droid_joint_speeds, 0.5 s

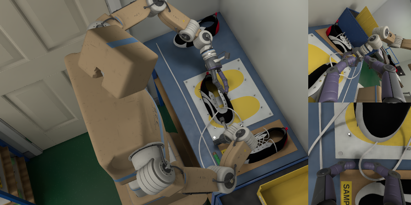R joints 41 14 -57 64 -67 -35 114, 371 -105 0, 1 26 -97, 100 -2 0, 17, tips 0 -17 130, 0 16 131. L joints 73 30 -119 76 12 39 -149, 421 33 210, -2 -95 -30, -59 -23 77, 21, tips 0 19 146, 0 -18 147. Torso joints 621. Base. Camera 51 -580 1660, 5 43 -90, 92 -37 -12

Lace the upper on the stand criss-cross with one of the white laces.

[0.00, -0.01, -0.01, -0.03, 0.02, 0.01, -0.02, 0.95, 0.000, 0.010, 0.001, 0.000, -0.011, -0.001, 0.00, 0.00, 0.00, 0.00, 0.00, 0.00, 0.00, 0.84, 0.000, 0.000, 0.000, 0.000, 0.000, 0.000, 0.000, 0.000, 0.000, 0.000]
